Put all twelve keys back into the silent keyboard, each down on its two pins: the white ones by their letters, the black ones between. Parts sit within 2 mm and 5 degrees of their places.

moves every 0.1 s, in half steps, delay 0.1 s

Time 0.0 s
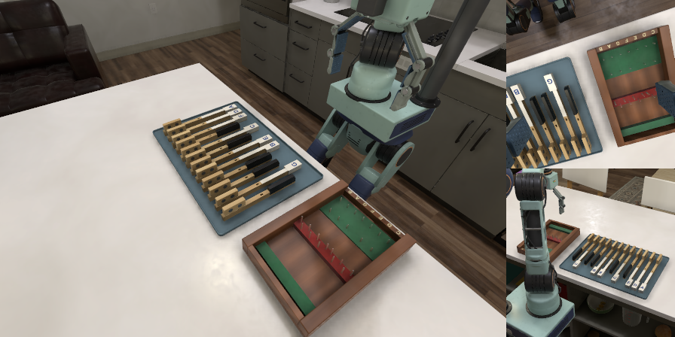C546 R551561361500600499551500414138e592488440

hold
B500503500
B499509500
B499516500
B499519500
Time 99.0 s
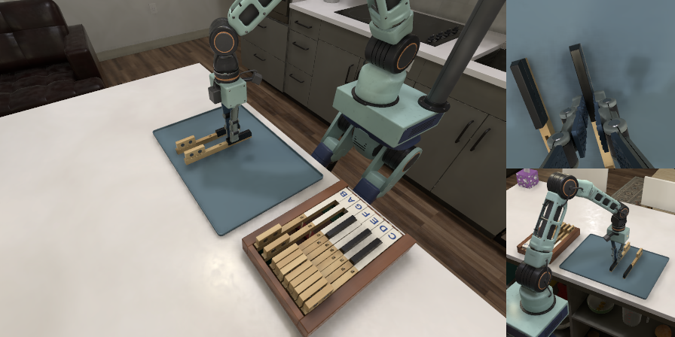C546 R485623411500600499555499416010e556504422

R529418459
R546440434
R559464417
R563484413
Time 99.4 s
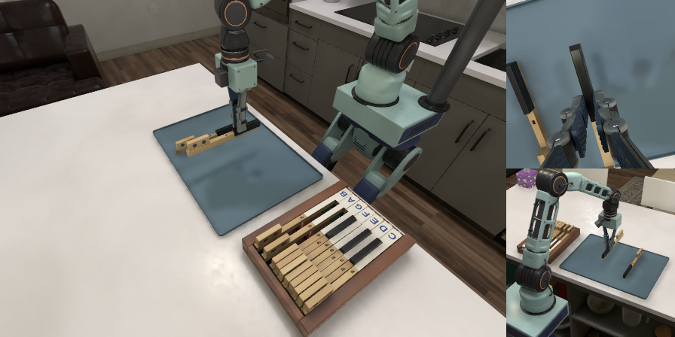C546 R493608400500600499555500416010e567498423

R565494409
R565498409
R566500408
R565500409
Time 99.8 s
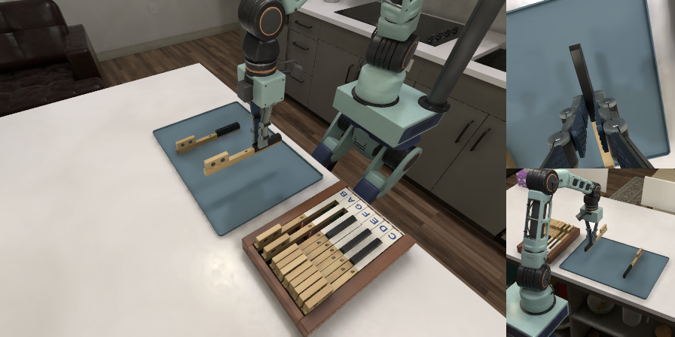C546 R507607380500600500555500416010e574496420

R565500409
R563500408e522506469
R563500408
R565500409
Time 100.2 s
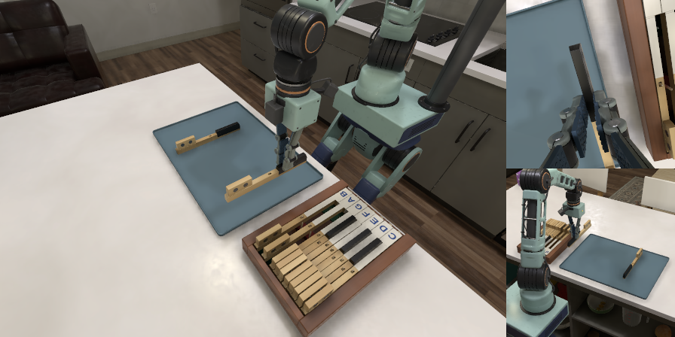C546 R522607360500600500555499416010e579496414

R564500411
R559502416
R552506425
R544510437
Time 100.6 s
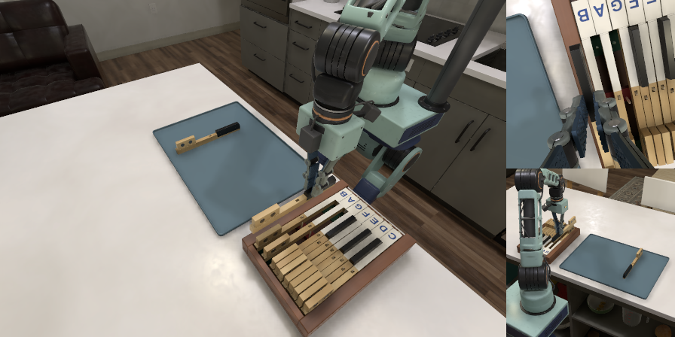C546 R535607341500600500555500416010e582499406

R531514455
R517516475
R508510488
R504504497
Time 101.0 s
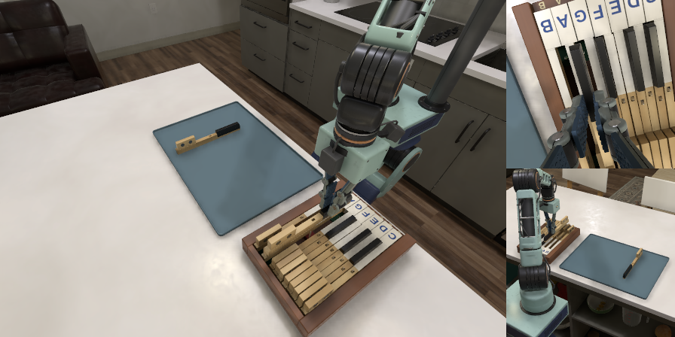C546 R541610333501600499555499416010e583502400

hold
hold
hold
R500504500
R500512500
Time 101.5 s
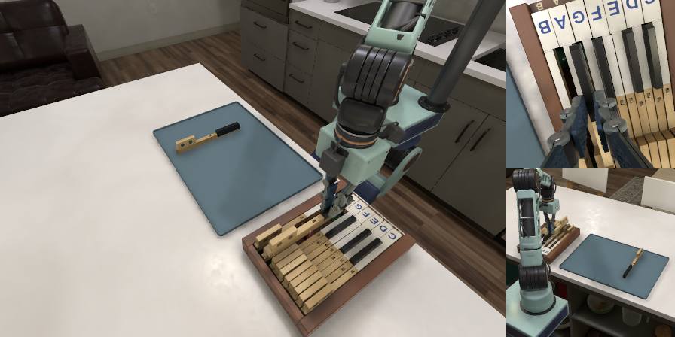C546 R541610332501600499555499416010e583502400

R500520500
R498524499
R500524500
R500524500
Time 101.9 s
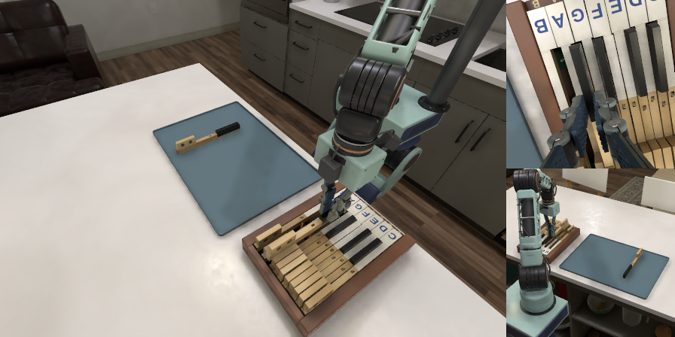C546 R541615332501600499555499416010e583503399

R500524500
R499522502
R500518500
R500516500
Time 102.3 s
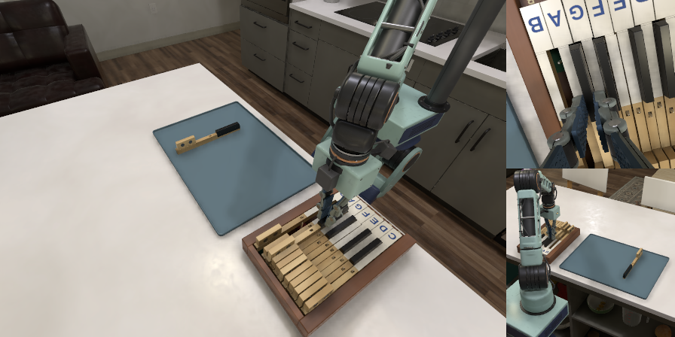C546 R541620333501600499555499416010e582505397

R500512500
R500508500
R500504500
hold
